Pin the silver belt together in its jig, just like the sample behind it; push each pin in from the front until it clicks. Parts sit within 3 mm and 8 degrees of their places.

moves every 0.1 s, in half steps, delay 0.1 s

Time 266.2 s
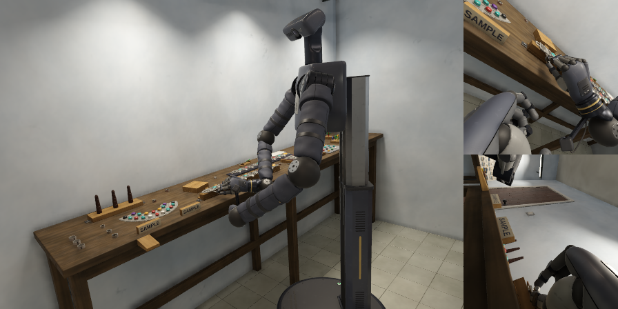C513 R475622592414537536448433446000t515536624i516557625m507545562r490543556l478542551e540572653 L506628553563524574578478441028t516483607i517423608m506456574r490460566l479461560e548567467

R500500500
hold
R495500507
R490500513
R486500516
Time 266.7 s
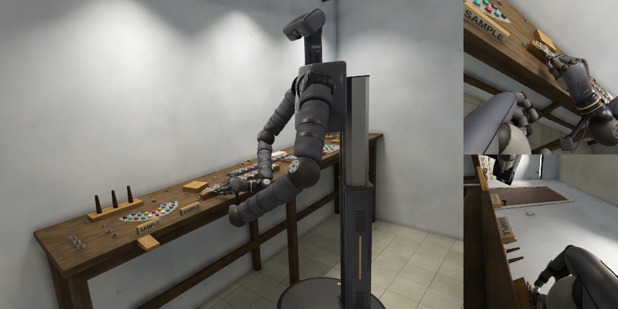C513 R474622593414537536448433446000t516536624i516557625m507545562r490543556l478542551e540572654 L506628553563524574578478441028t516483607i517423608m506456574r490460566l479461560e548567467

R488500514
R490500513
R490500513t501509497i502491497
Rt500503499i500497499
R496500502t500499500i500501500
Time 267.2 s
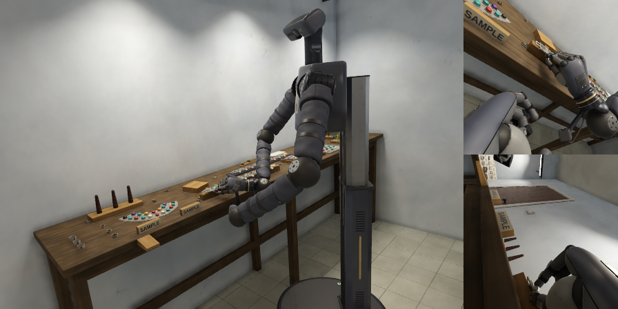C513 R472622596414537536449433446000t516536624i516557625m507545562r490543556l478542551e539571655 L506628553563524574578478441028t516483607i517423608m506456574r490460566l479461560e548567467

R498500500t500498500i499502500
R502500498t500497500i500503500
R511500489t500497500
R520498479t499505500i500495500m499499512r500497511l501497509
R520498479t499505500i500495500
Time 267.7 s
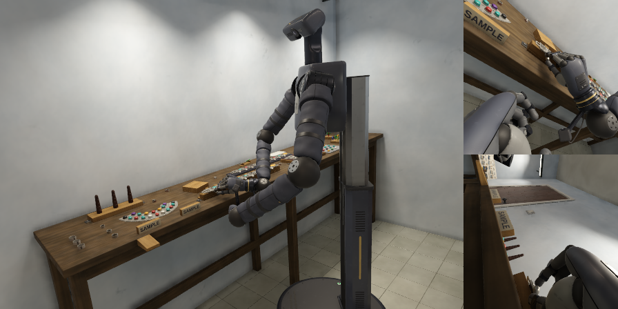C513 R474622594414537536448433446004t516533624i516559626m506544565r490542558l478540553e540572654 L506628553563524574578478441028t516483607i517423608m506456574r490460566l479461560e548567467

R514498486t499505500i500494500e497502490
R507500493t500505500i501494500r500500502
Rt500505500
Rt500505500
Rt500505498i501494498m500500499r500500499l500500499
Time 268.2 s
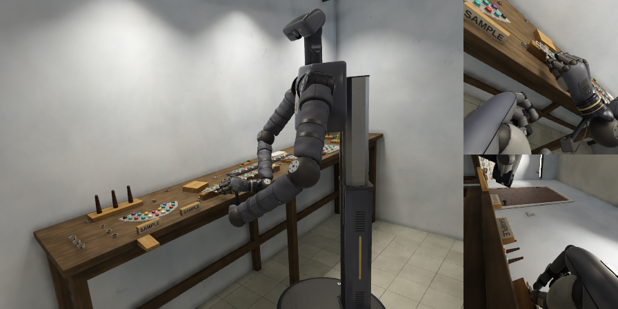C513 R475622592414537536448433446000t515540625i517552626m506544574r490540566l479539560e540572653 L506628553563524574578478441028t516483607i517423608m506456574r490460566l479461560e548568467

Ri501493498m501500497r500500497l500500498
R497500506l501500497
R491502511m500500497r500500497
R486502514m500500497l500501498
R486500514t501506499r500501498
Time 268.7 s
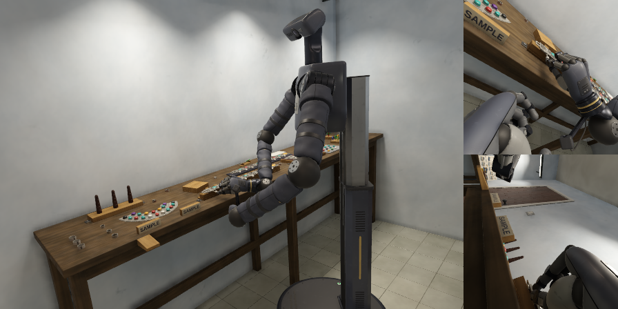C513 R474622594414537536448433446000t515539624i517550625m506544570r490540562l479539556e539571653 L506628553563524574578478441028t516483607i517423608m506456574r490460566l479461560e548568467

R488498514t501508498i501494498l500501499
R484498518t501509497i501493497
R481500522t500510497i501492497m500500499r500500499l500500499
R479502525
R481500522
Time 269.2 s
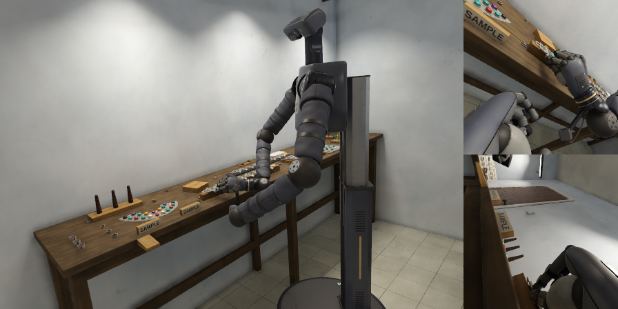C513 R471622597414537536449433446000t515540625i517551625m506544568r490541561l478540555e539570655 L506628553563524574578478441028t516483607i517423608m506456574r490460566l479461560e548568467

R482500520t501509497
hold
hold
hold
R497500504
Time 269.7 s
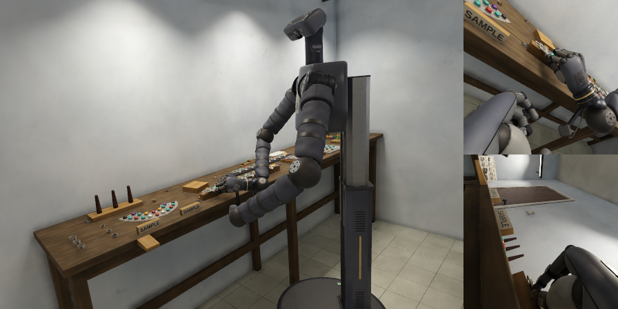C513 R470621597414537535449433446000t515539625i517550625m506544568r490541561l478540555e539570656 L506628553563524574578478441028t516483607i517423608m506456574r490460566l479461560e548568467

R507498493500500500500
R516488482
R523474475t501509497
R526450479t500501499i500501500m500500501r500500501l501500501e491488511
R526432485t500486501i498517502m500499504r500500502l501499502e487480522
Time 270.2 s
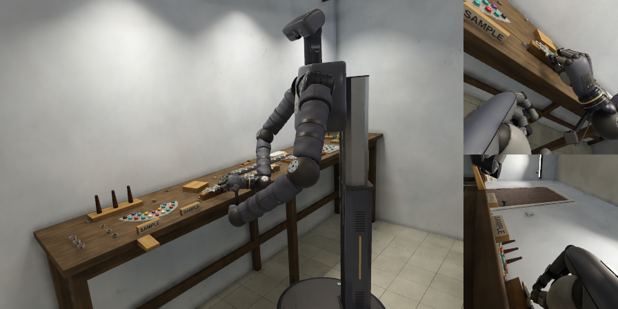C513 R475613592414537535449433446000t515539624i517552626m506544569r490541561l479540555e538569657 L506628553563524574578478441028t516483607i517423608m506456574r490460566l479461560e548568467

R531426488t500476500i498527500m500500506r500499505l500499504e491480525
R537428489t500477500i499524499m500500505l500500504e496486521
R537436491l500500502e498490514
R531450490l500500501e497494508
R517472494
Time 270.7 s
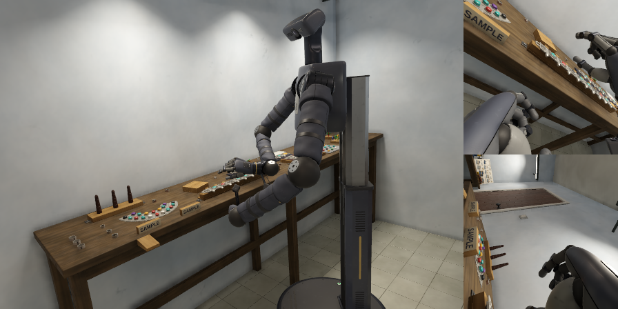C513 R484598590414538535449433446032t515515625i515579625m507544574r490540566l479539559e537566662 L506628553563524574578478441028t516483607i517423608m506456574r490460566l479461560e548568467

hold
hold
hold
hold
hold
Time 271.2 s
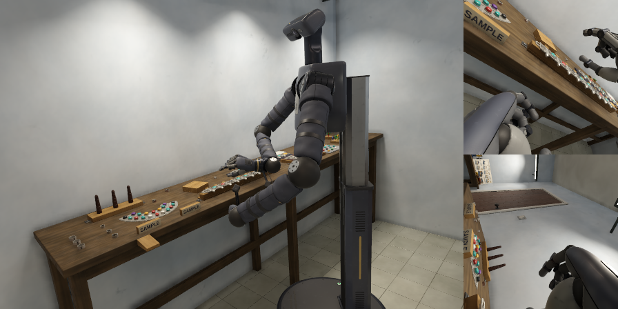C513 R484597590414537535449433446032t515514625i515579625m507544575r490540566l478539560e537566662 L506628553563524574578478441028t516483607i517423608m506456574r490460566l479461560e548568467

hold
hold
hold
hold
hold
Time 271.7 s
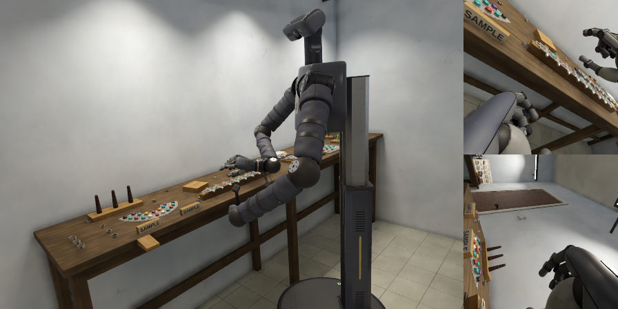C513 R484597590414537535449433446032t515514625i515579625m507544575r490540566l478539560e537566662 L506628553563524574578478441028t516483607i517423608m506456574r490460566l479461560e548568467

done
